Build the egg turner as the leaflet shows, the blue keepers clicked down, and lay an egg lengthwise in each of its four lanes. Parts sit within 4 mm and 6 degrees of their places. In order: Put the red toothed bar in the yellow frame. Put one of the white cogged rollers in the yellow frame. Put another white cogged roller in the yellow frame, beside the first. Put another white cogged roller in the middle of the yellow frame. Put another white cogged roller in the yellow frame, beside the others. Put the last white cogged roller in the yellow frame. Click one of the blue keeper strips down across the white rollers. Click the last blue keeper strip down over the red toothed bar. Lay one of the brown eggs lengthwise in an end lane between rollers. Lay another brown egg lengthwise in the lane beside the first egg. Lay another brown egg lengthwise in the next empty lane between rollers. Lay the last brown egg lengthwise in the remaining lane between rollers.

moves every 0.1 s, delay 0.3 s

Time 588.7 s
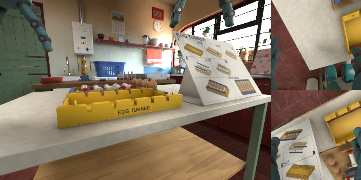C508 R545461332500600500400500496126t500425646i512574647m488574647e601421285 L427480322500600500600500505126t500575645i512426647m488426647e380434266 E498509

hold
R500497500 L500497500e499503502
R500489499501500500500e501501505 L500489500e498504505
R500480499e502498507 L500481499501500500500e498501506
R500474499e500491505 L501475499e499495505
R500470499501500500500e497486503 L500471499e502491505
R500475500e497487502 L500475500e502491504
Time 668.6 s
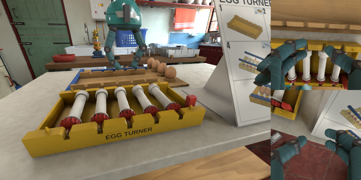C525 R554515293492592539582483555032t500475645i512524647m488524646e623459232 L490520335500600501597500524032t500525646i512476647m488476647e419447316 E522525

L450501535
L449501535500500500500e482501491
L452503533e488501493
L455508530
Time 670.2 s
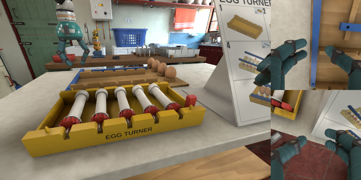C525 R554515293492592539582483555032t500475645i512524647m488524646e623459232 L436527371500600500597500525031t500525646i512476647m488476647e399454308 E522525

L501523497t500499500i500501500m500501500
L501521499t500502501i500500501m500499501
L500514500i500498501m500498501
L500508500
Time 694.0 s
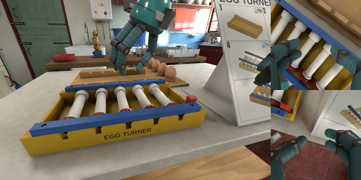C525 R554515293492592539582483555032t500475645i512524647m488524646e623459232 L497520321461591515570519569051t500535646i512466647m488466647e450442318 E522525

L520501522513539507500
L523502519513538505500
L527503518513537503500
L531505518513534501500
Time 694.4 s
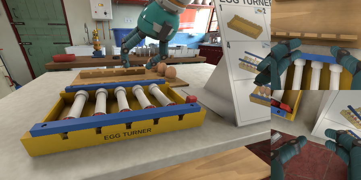C525 R554515293492592539582483555032t500475645i512524647m488524646e623459232 L503520333466579551594526523051t500535646i512466646m488466647e458440316 E522525

L533509517512530500500e504505501
L533512515510526499500
L530511512507520498500
L524510509505514499500
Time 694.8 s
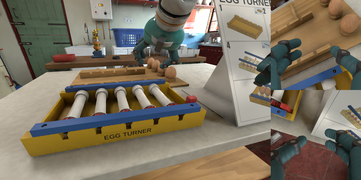C525 R554515293492592539582484555032t500475645i512524647m488524646e623459232 L515521342497566576592531476051t500535646i512466646m488466647e459441316 E522525

L516506507503508499500
L508504504
hold
hold
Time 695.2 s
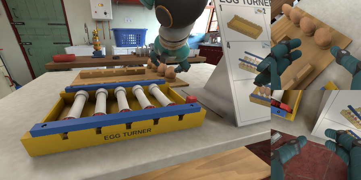C525 R554515293492592539582483555032t500475645i512524647m488524646e623459232 L529525347522556580581535453051t500535646i512466646m488466647e461445317 E522525

L500500500
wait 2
L501502502
L502504504
L504508508501501500500
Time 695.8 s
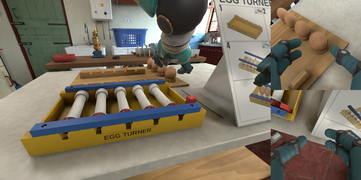C525 R554515293492592539582484555032t500475645i512524647m488524646e623459232 L531526348524555580580535451051t500535646i512466646m488466647e462446317 E522525

L505512512
L505514514
L505513514
L503510510
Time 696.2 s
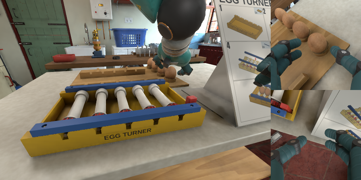C525 R554515293492592539582483555032t500475645i512524647m488524646e623459232 L532529351525555580580535451051t500535646i512466646m488466647e463448317 E522525

L502506506
hold
hold
L500500500
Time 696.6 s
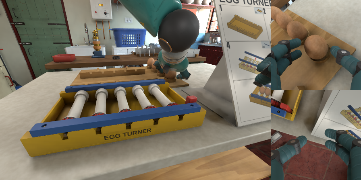C525 R554515293492592539582484555032t500475645i512524647m488524646e623459232 L534534356525555580580535451051t500535646i512466646m488466647e464453318 E522525

hold
Lt500496500i500504500m500504500
Lt500495500i500505500m500505500
Lt500495500i500505500m500505500
Lt500495500i500505500m500505500
Lt500495500i500505500m500505500
Lt500499500i500505500m500505500
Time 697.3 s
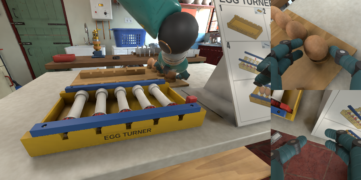C525 R554515293492592539582484555032t500475645i512524647m488524646e623459232 L534534356525555580580535451045t500531646i512470647m488470647e464453318 E522525

Li500499500m500505500
Lt500498500i500501500m500501500
Lt500494498i500503499m500502499
Lt500491498i500506499m500504499
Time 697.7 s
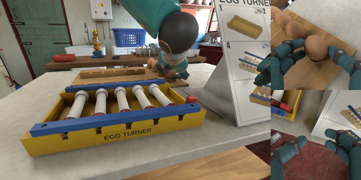C525 R554515293492592539582484555032t500475645i512524647m488524646e623459232 L534534356525555580580535451039t500530646i512472647m488475647e464453318 E522525

hold
L500496500m500505499
L500492500
L498483498498499501500e498483497
L495476495496497503500
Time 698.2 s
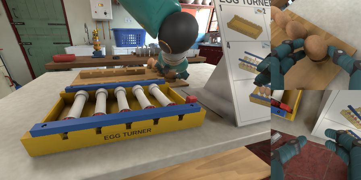C525 R554515293492592539582484555032t500475645i512524647m488524646e623459232 L534534356525555580580535451037t500528645i512472647m488475647e464453318 E522525

L488471489491494506500
L479473482484490509500t500492498i500507498m500506498
L469480474476485512500t500491498i500508498
L462488468469481514500m500507498
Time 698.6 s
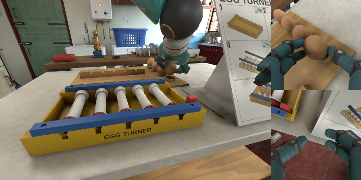C525 R554515293492592539582484555032t500475645i512524647m488524646e623459232 L533527355522557579580535452037t500528645i512472647m488475647e463447317 E522525

L459494464465480515500
L458497463463480514500
L457499463462479511500
L456500464461479509500e475510507
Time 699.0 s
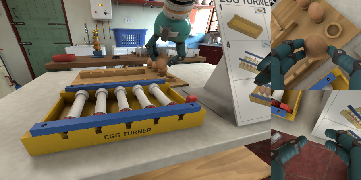C525 R554515293492592539582484555032t500475645i512524647m488524646e624459232 L520519345497582558584534457037t500528646i512473647m488475646e457435314 E522525

L455501465461480507500
L455502465462480506500
L456505466465481504500
L460507469470484502500
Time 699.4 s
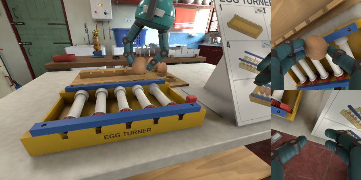C525 R554515293492592539582484555032t500475645i512524647m488524646e623459232 L501519327473596502590526466037t500528646i512473647m488475646e448437316 E522525

L467509474477488501500
L475509480484491501500
L484507487491495500500
L491504493496498500500
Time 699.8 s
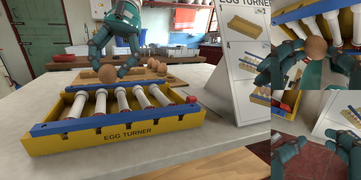C525 R554515293492592539582484555032t500475645i512524647m488524646e623459232 L483520312475582449597517480037t500528646i512473647m488475646e432446318 E522525

hold
L499501500
hold
hold
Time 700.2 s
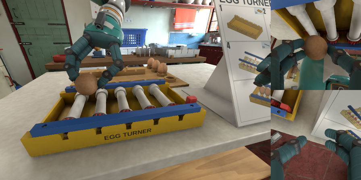C525 R554515293492592539582484555032t500475645i512524647m488524646e623459232 L475523305480573434598514486037t500528646i512473647m488475646e424450318 E522525

L500501500
L499503500
L499507500501501500500
L499510500e504500501
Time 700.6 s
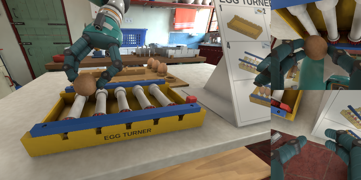C525 R554515293492592539582483555032t500475645i512524647m488524646e623459232 L475523305480572434598515486037t500528646i512473647m488475646e424450318 E522525

L499511499501501500500e503501501
L500511500
L500511500
L500509500
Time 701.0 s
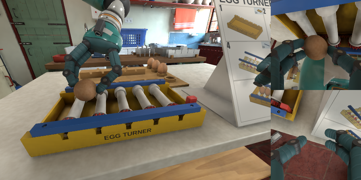C525 R554515293492592539582484555032t500475645i512524647m488524646e623459232 L475527305479573435598515485037t500528646i512473647m488475646e425451318 E522525

L500506500
L500503500
hold
hold
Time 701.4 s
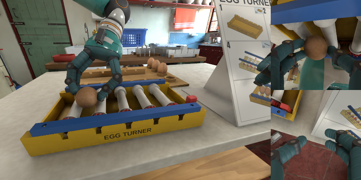C525 R554515293492592539582483555032t500475645i512524647m488524646e623459232 L475531305479573435598515485037t500528646i512473647m488475646e426453319 E522525

Lt500493498i500506499m500505499
Lt500498500i500502500m500502500
Lt500501500i500499500m500499500
Lt500502500i500498500m500498500
Lt500502500i500497500m500497500
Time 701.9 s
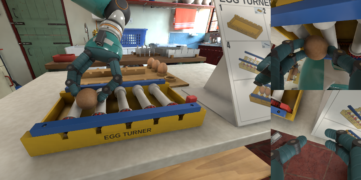C525 R554515293492592539582483555032t500475645i512524647m488524646e623459232 L475531305479573435598515485037t500528646i512473647m488475646e426453319 E522525

Li500498500m500498500
Li500499500m500498500
L501499500m500498500
L501498500i500501500
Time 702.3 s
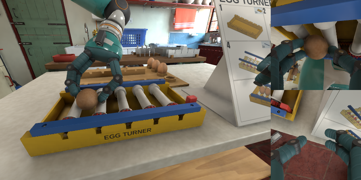C525 R554515293492592539582484555032t500475645i512524647m488524646e623459232 L475531305479573435598515485041t500530646i512471647m488473647e426453319 E522525

L501496500
L500494500
L500493500
L501492501501501500500
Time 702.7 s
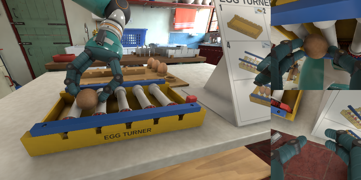C525 R554515293492592539582484555032t500475645i512524647m488524646e623459232 L475531305479573435598515485043t500531646i512470647m488471647e426453319 E522525

L504487505504504500500
L508483510508508499500
L514484518514515498500
L520488525520521498500e526480499
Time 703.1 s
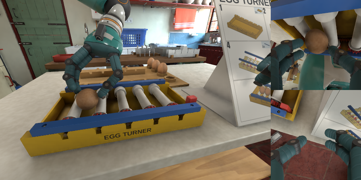C525 R554515293492592539582484555032t500475645i512524647m488524646e623459232 L475528305479574436598515485043t500531646i512470647m488471647e425452319 E522525

L525492531525525496500e528477497
L527497535528528493500
L527499536529530490500
L527500537528530488500
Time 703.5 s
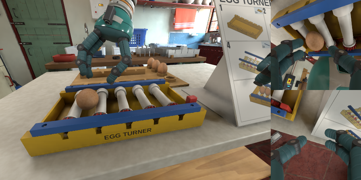C525 R554515293492592539582483555032t500475645i512524647m488524646e624459232 L481522313469585457593518468043t500531646i512470647m488471647e432445318 E522525

L526500538526530485500
L525501538524530482500
L525501539523530479500e472504498
L525502539521529477500
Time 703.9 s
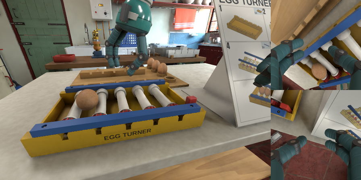C525 R554515293492592539582484555032t500475645i512524647m488524646e623459232 L492521330474596509576526440043t500531646i512470647m488471647e438439317 E522525

L525503539518529476500
L524504540516529475500
L522507540513527475500
L520510538510524477500
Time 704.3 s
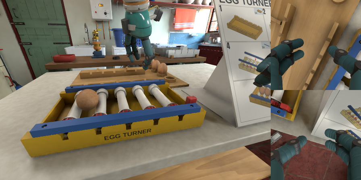C525 R554515293492592539582484555032t500475645i512524647m488524646e623459232 L505521347514588545553532421043t500531646i512470647m488471647e428440316 E522525

L517511533507519482500
L514511525505513487500
L508508517502507492500
L503505509501503496500
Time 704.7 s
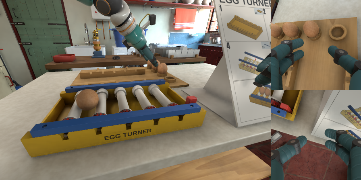C525 R554515293492592539582483555032t500475645i512524647m488524646e624459232 L516523364560566545530534411043t500531646i512470647m488471647e417453317 E522525

L501501504
hold
L500500501
hold
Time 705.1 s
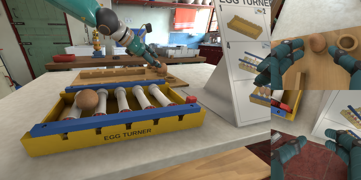C525 R554515293492592539582483555032t500475645i512524647m488524646e623459232 L521526371574556539522535409043t500531646i512470647m488471647e420458318 E522525

L500501501t500504500i500496500m500496500
L501502501m500495500
L503505502i500496500
L507509505
L511513506
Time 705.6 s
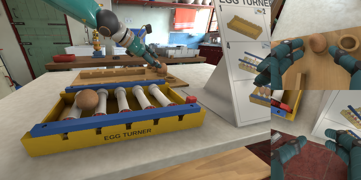C525 R554515293492592539582483555032t500475645i512524647m488524646e623459232 L521527372574555539522535409046t500532646i512469647m488469647e420459318 E522525

L512514507
L512513507
L509510505
L506506503
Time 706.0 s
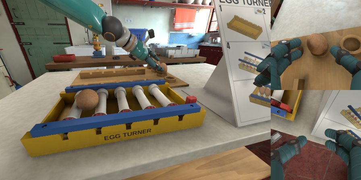C525 R554515293492592539582484555032t500475645i512524647m488524646e623459232 L524531374574555539522535409051t500534646i512466647m488466647e423462320 E522525

hold
hold
hold
Lt500495500i500505500m500505500
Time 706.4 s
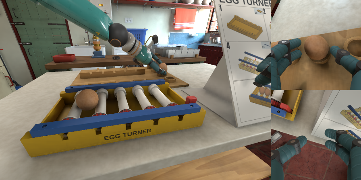C525 R554515293492592539582483555032t500475645i512524647m488524646e623459232 L528534376574555539522535409051t500534646i512466647m488466647e428466321 E522525

hold
Lt500494500i500505500m500505500
Lt500494500i500506500m500505500
Lt500500499i500506500m500505500
Li500501500m500505500
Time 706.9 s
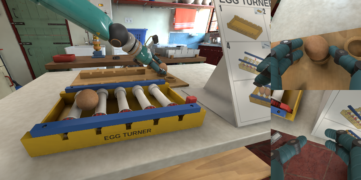C525 R554515293492592539582484555032t500475645i512524647m488524646e623459232 L528535375574555539522535409044t500531646i512470647m488470647e428466321 E522525

Lm500505500
Lm500505500
Lt500500501m500502500
Lt500497500i500504499m500502499
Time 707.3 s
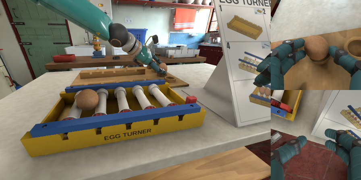C525 R554515293492592539582484555032t500475645i512524647m488524646e623459232 L528535376574555539522535409040t500531645i512473647m488475647e428466321 E522525

Lt500495499i500505499m500502499
Li500504499
L500499500t500495499i500505499m500504499
L500495500t500494499m500505499
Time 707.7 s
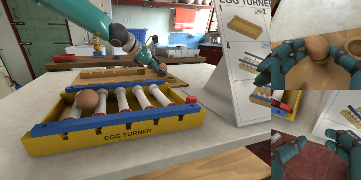C525 R554515293492592539582483555032t500475645i512524647m488524646e623459232 L528535376574555539522535409039t500531646i512473647m488476647e428466321 E522525

L499487499499499501500i500506499
L498478496499498503500
L495473489498493507500t500493499e501464496
L490473480495486513500
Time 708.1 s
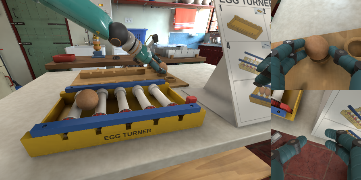C525 R554515293492592539582484555032t500475645i512524647m488524646e623459232 L528533375573556539522535409037t500530645i512474647m488477647e428465321 E522525

L486478471492479519500t500492498m500505499
L481485464489473525500t500491497i500507498m500506498
L478494459485470527500
L477497457482469527500t500491498
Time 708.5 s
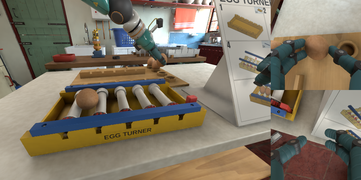C525 R554515293492592539582484555032t500475645i512524647m488524646e624459232 L524522370559567546531534411037t500530646i512474647m488477647e429450319 E522525

L476499457479468526500
L477499458477468523500
L477500459475468520500e531501498
L478500459473469518500e522508501
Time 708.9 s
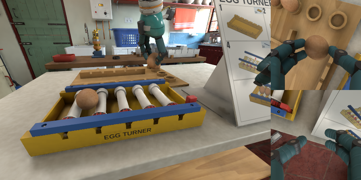C525 R554515293492592539582484555032t500475645i512524647m488524646e623459232 L514520352508590542556531423037t500530645i512474647m488478646e441435316 E522525

L477500460471469515500e511513504
L476502460470469512500
L475504461470470508500
L475506462472471505500
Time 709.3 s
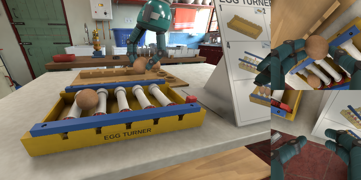C525 R554515293492592539582483555032t500475645i512524647m488524646e623459232 L503520334470595501579525445037t500530645i512475647m488478646e453435315 E522525

L477508466476476503500
L480509471481482502500
L486508479488488501500
L492505487494494500500
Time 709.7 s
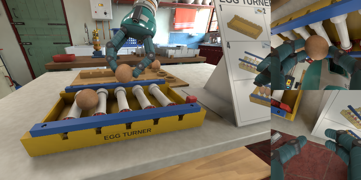C525 R554515293492592539582484555032t500475645i512524647m488524646e623459232 L492521316471582450595517474037t500530645i512475647m488478646e448443318 E522525

L496502494497498500500
L499501498
hold
hold
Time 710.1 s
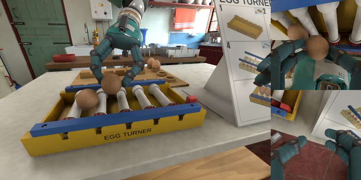C525 R554515293492592539582484555032t500475645i512524647m488524646e623459232 L487524308479573434598515486037t500530645i512474647m488478646e438448320 E522525

hold
L500502500499500499500
L499505500498500499500
L499509501498500498500e501504501
L500512501498500498500
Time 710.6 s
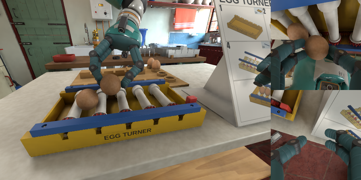C525 R554515293492592539582483555032t500475645i512524647m488524646e623459232 L487524308479572434598515486037t500530645i512474647m488478646e438449320 E522525

L500512500498500499500
L500511500
L500508500
L500505500
